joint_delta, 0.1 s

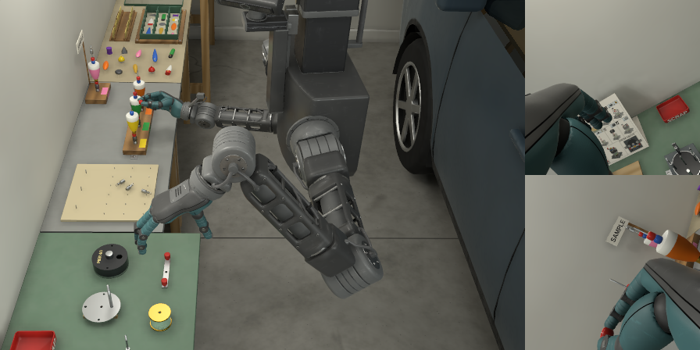R joints -25 11 25 104 -3 16 121, 465 -483 172, 90 37 21, 38 -92 0, 2, tips 15 34 125, 16 58 126, 7 44 66, -10 42 59. L joints -13 86 63 104 90 -104 10, 382 529 552, 0 0 -100, -100 0 0, 96, tips 15 12 123, 21 -106 124, 4 -106 125, -13 -107 122. Torso joints 451. Base. Camera 375 1339 1389, -14 -75 -65, -99 15 4

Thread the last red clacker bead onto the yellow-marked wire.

R528488496473504531494498t501506498i501495498m500500500r500500500 B500500500
